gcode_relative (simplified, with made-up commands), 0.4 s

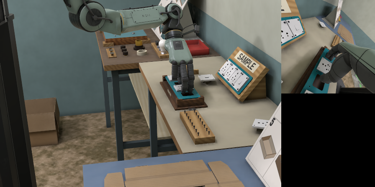R 510 186 52, -1 0 -100, 24 -97 0, 75, tips 19 9 149, 31 104 150, 8 103 150, -13 49 79. Base. Camera 528 -1388 619, -10 93 -36, 99 9 -4

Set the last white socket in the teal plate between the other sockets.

G91 G1 X6.0 Y-6.6 Z20.5 A0.0 B0.0 C1.7 S75.7
M100 (index) 0.0 -1.0 0.0
